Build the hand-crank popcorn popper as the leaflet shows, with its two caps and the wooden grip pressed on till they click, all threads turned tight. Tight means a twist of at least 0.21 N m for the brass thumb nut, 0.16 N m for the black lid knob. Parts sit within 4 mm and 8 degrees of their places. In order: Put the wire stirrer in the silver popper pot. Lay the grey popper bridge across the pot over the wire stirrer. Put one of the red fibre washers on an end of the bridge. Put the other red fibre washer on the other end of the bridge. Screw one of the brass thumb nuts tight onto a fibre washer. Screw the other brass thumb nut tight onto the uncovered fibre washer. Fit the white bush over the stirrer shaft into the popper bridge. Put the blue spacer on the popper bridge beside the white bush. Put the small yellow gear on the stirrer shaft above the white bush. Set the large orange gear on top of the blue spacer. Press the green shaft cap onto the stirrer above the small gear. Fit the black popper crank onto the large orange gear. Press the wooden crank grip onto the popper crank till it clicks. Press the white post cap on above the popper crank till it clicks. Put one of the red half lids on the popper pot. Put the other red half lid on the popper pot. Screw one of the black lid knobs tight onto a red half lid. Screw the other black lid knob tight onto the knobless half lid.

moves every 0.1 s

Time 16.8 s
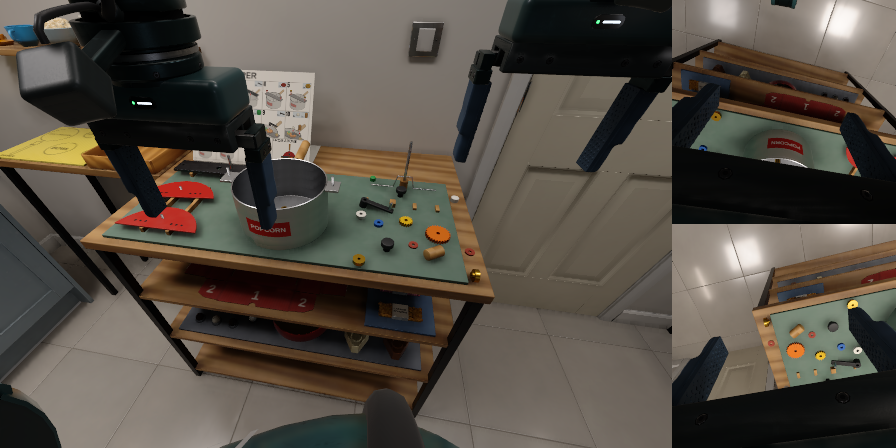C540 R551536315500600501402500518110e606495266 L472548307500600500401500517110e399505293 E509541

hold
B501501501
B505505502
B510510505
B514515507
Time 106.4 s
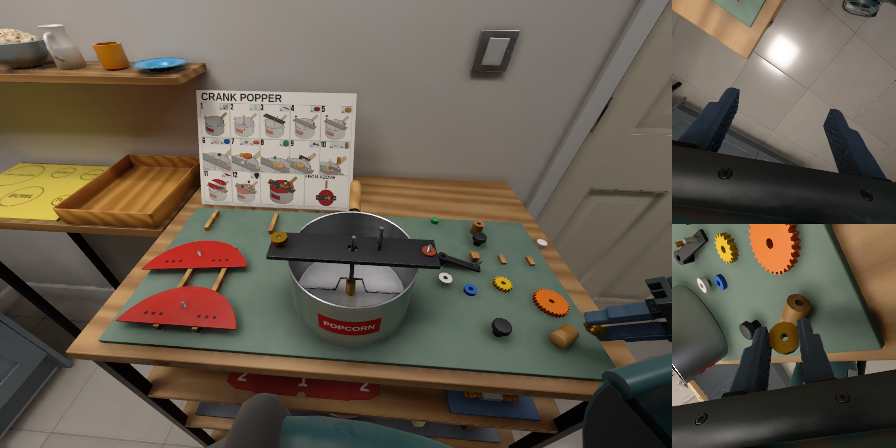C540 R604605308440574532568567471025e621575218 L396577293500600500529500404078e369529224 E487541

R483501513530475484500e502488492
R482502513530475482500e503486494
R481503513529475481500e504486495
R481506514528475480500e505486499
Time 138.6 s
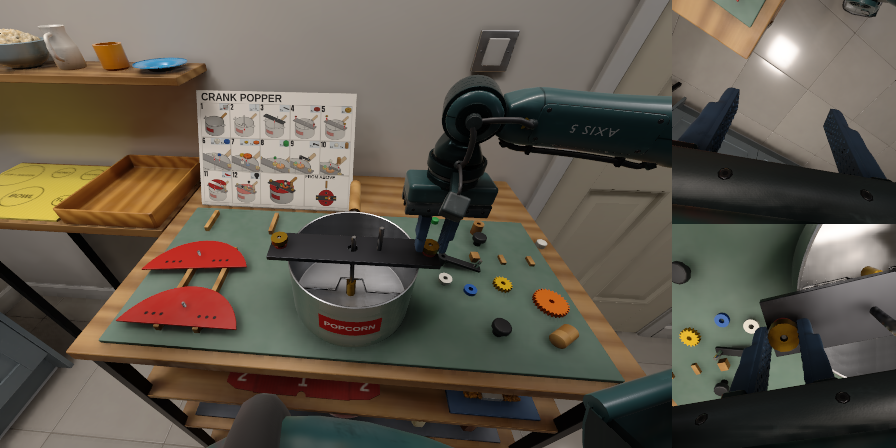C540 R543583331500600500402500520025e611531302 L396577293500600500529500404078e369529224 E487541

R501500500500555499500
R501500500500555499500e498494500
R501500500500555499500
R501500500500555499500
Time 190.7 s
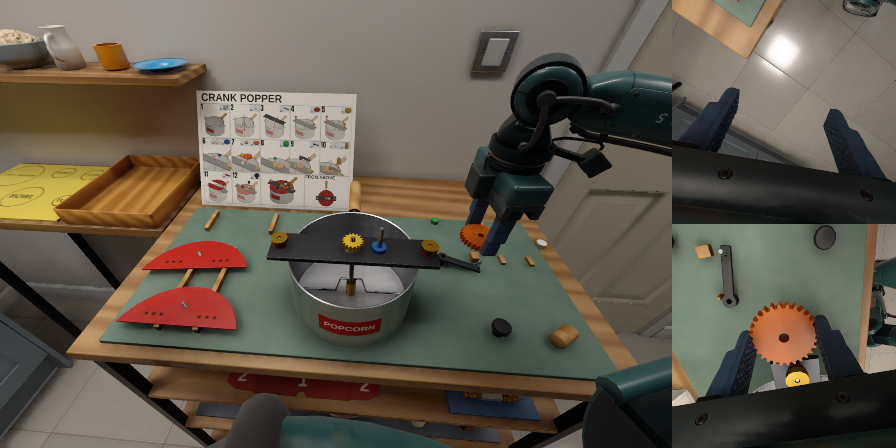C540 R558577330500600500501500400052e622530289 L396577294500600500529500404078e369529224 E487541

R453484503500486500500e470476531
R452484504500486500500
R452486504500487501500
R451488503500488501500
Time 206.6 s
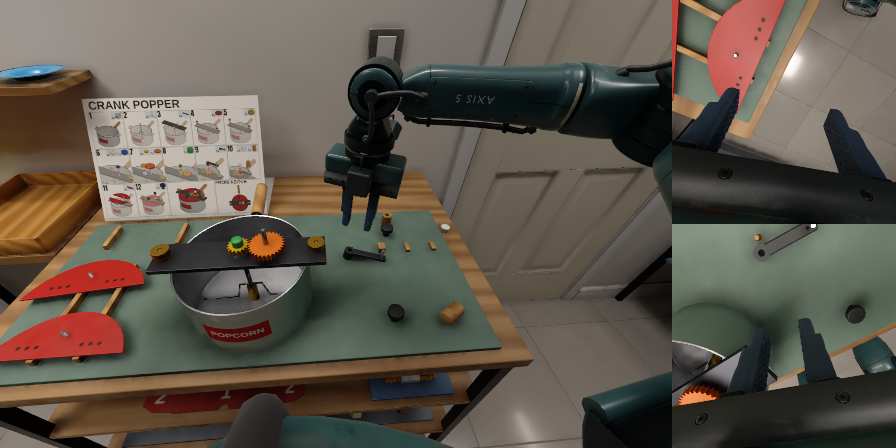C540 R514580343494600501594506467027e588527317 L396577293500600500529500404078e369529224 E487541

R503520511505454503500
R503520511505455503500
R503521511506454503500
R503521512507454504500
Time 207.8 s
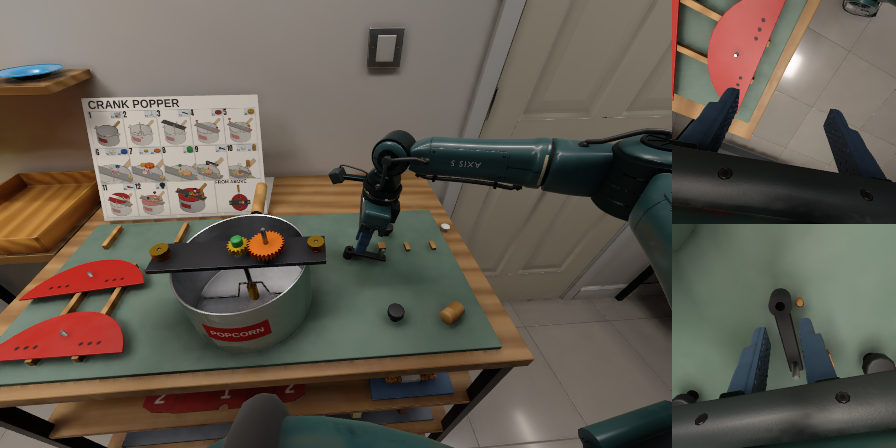C540 R518607358480598502512500599027e591543317 L396576293500600500529500404078e369529224 E487541

hold
R501508500
R501516500501500500500
R501518500
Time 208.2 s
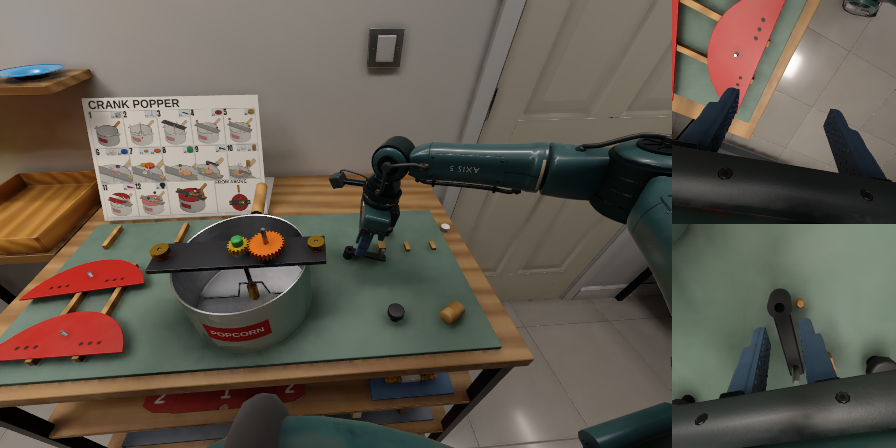C540 R518611358480598503513499599027e591545317 L396576293500600500529500404078e369529224 E487541

R500513500
R500507500
R500502500
hold
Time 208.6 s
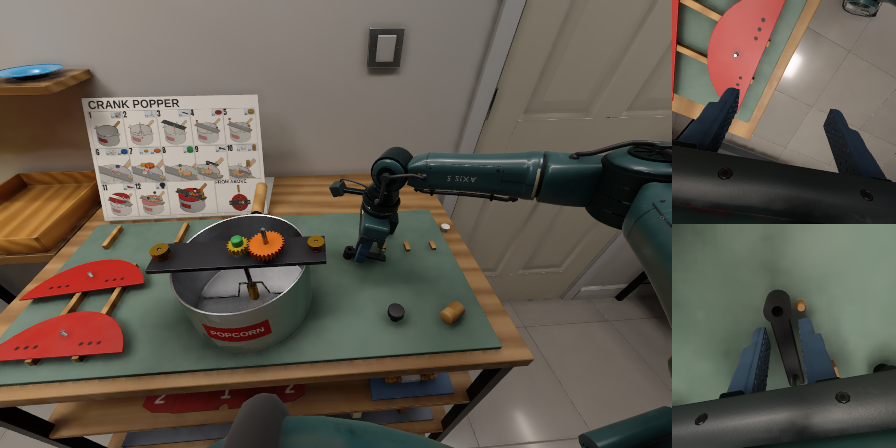C540 R518614358480598503513499599027e591547318 L396576293500600500529500404078e369529224 E487541

R500500500500500500473
hold
hold
hold
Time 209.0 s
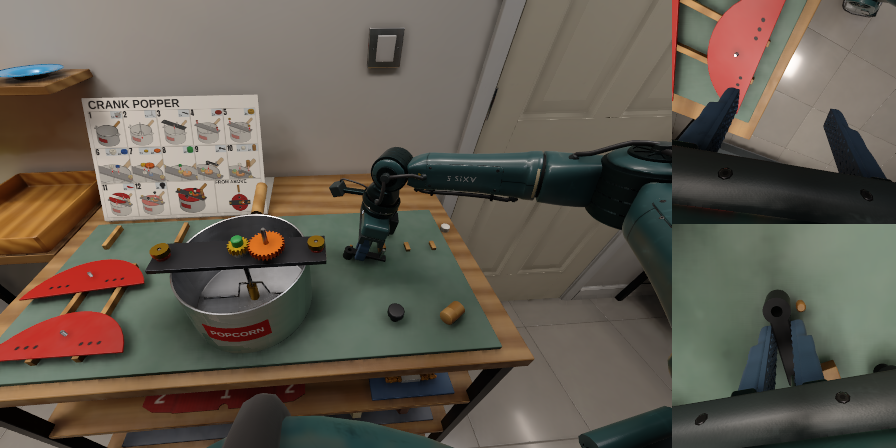C540 R518614358480598503512499599015e591547318 L396576293500600500529500404078e369529224 E487541

hold
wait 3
R500487500
R498474499500499499500
R493464495500498498500
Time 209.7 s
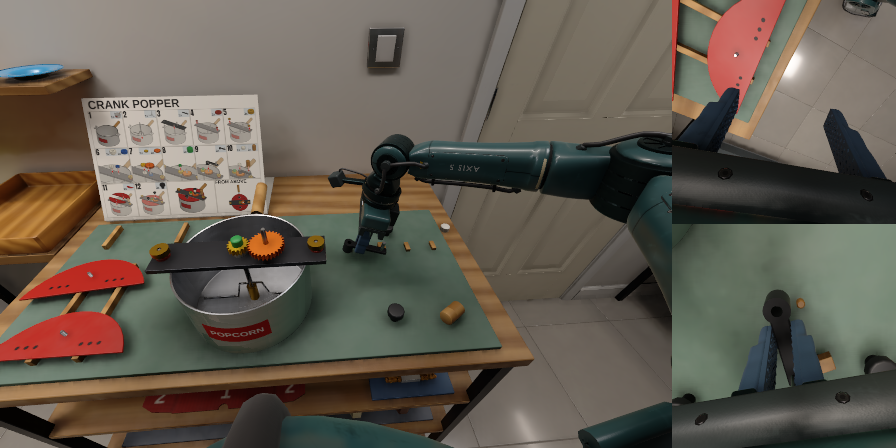C540 R518607357481598503512499599015e591544318 L396576293500600500529500404078e369529224 E487541

R486458491500497497500e490477504
R481457488500497495500
R478459485500496495500
R476462484499495495500
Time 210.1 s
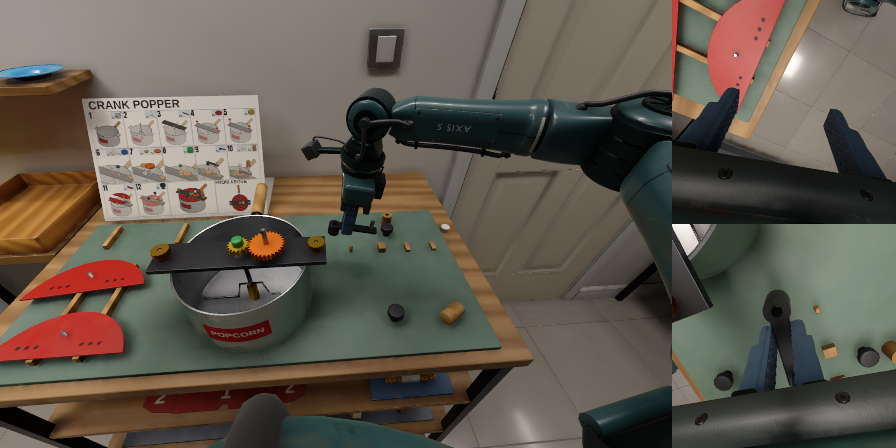C540 R510591353486599503507498600015e585535320 L396577293500600500529500404078e369529224 E487541

R475463484499495494500
R473464483500496494500
R471465481500496495500
R470468480499496495500
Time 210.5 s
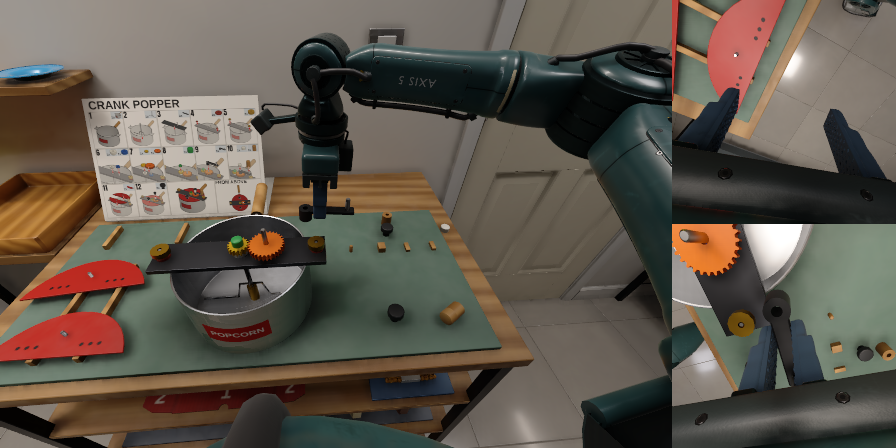C540 R498575345494600501500499600015e572526322 L396577293500600500529500404078e369529224 E487541

R470472480499496496500
R473483483500497497500
R479494486500498498500
R488499492
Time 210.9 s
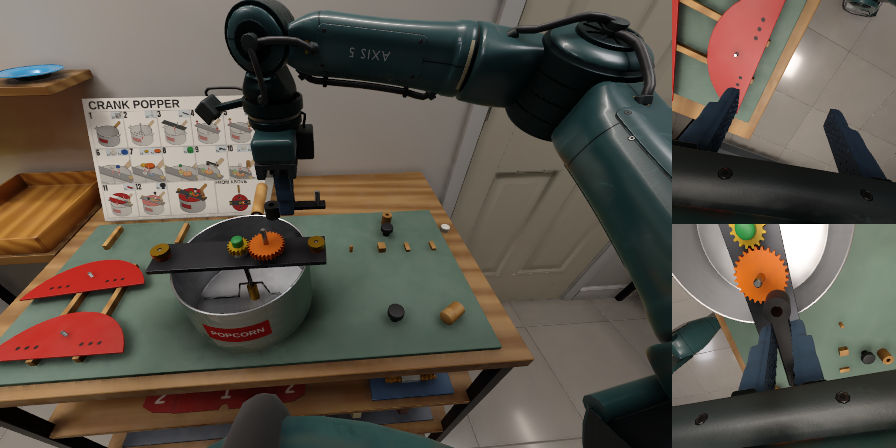C540 R486567338500600500495500600015e559520322 L396577293500600500529500404078e369529224 E487541

hold
R500500500500500500500
hold
R499501500
R496502496
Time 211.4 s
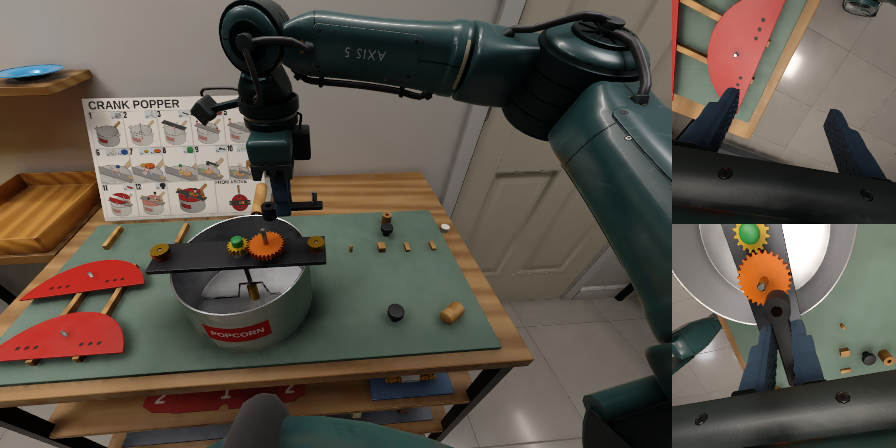C540 R485567337500600500495500600015e558520322 L396577293500600500529500404078e369529224 E487541

R493504491
R493506491
R496508495
R498509497
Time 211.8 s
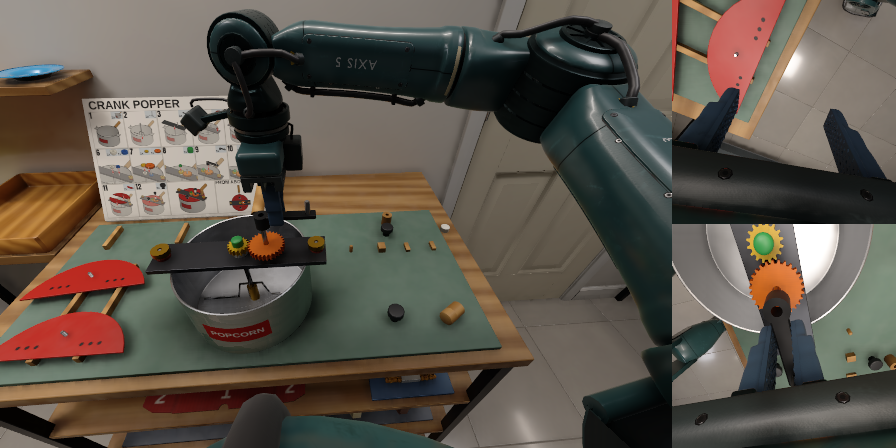C540 R483569334500600500495500600015e556521322 L396577293500600500529500404078e369529224 E487541

R499508499
R500504500e499499500
Re500496499
hold
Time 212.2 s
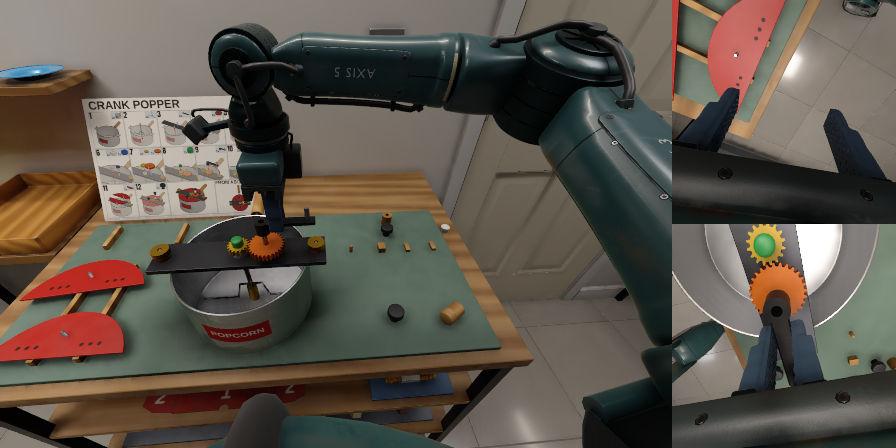C540 R482571334500600500495500600015e556521322 L396577293500600500529500404078e369529224 E487541

hold
R500507500
R500514500
R500516500
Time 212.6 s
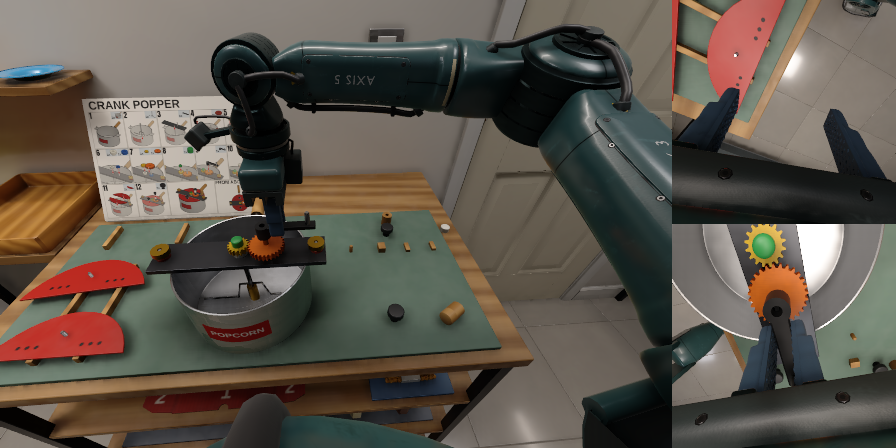C540 R482574334500600500495500600015e556522323 L396577293500600500529500404078e369529224 E487541

R500513500500500500513
hold
hold
R500500500
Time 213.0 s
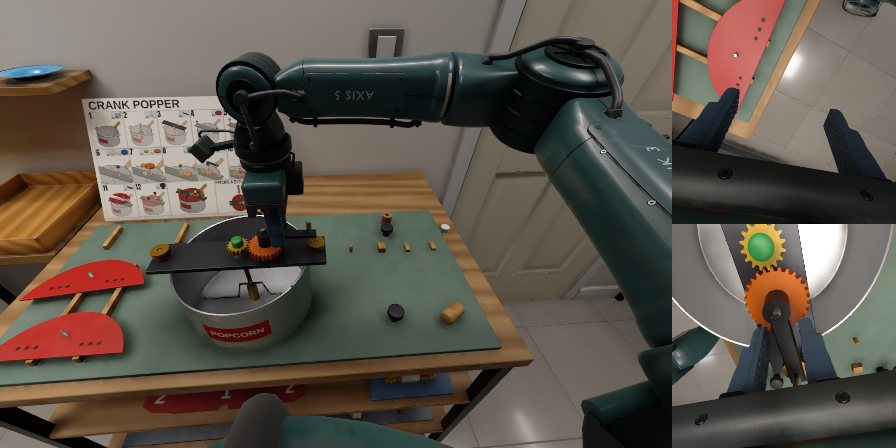C540 R482578334500600500495500600027e556524323 L396577293500600500529500404078e369529224 E487541

hold
hold
R501486500500500500510
R504472499501499499500
R517467497503496496500
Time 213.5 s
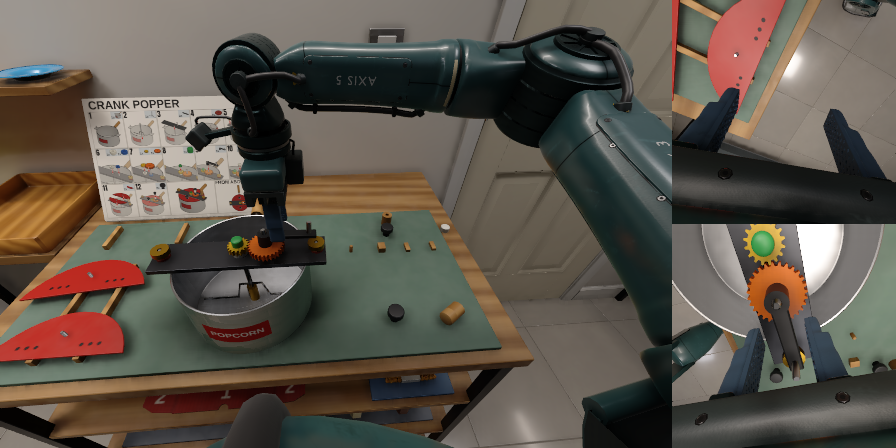C540 R483574334500600500495500600038e556521322 L396577293500600500529500404078e369529224 E487541

R532472493504494493500
R545488490506493491500
R552505489506491489500
R553516489506490487500
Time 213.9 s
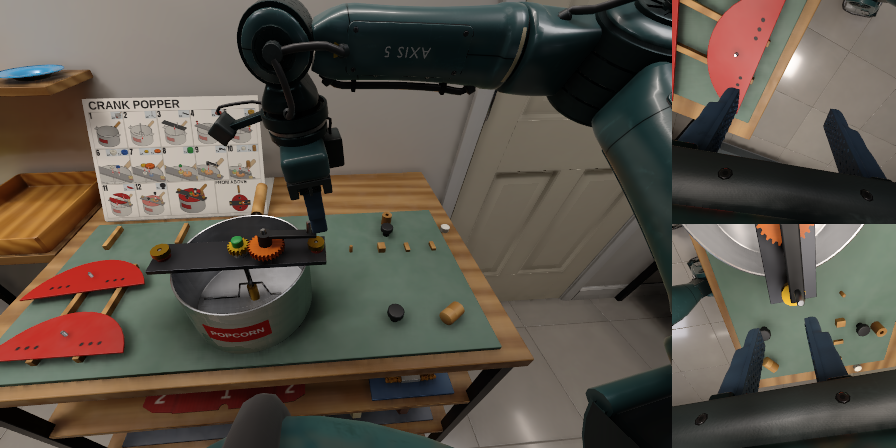C540 R501566329513599510483493598038e568516320 L396577293500600500529500404078e369529224 E487541

R551522489507489486500
R549526490507489485500e524500495
R548528490506489484500e518493493
R547529491505489484500e514495494
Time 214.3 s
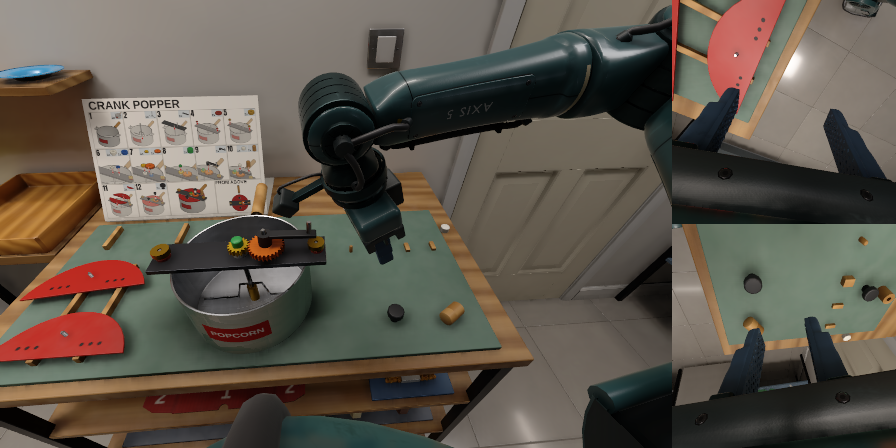C540 R523577324532592523465489593038e579515317 L396577293500600500529500404078e369529224 E487541

R545531491505490484500e510504498
R542534491504491484500e506512503
R540537491504491485500e502516505
R536539492503492486500
